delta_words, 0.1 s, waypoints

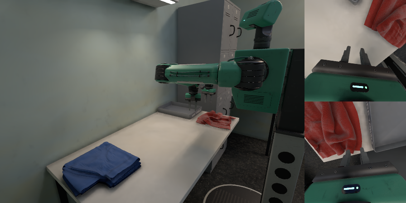R 484 439 1393, 0 100 1, -71 -1 70, 32. L 292 424 1170, -1 100 0, 96 1 -27, 31. Base. Camera 572, -1 29 96, 100 4 0

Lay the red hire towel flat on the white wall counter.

R right 8 down 14 away 18 cw 1 L right 22 down 15 away 27 cw 4 B500500500
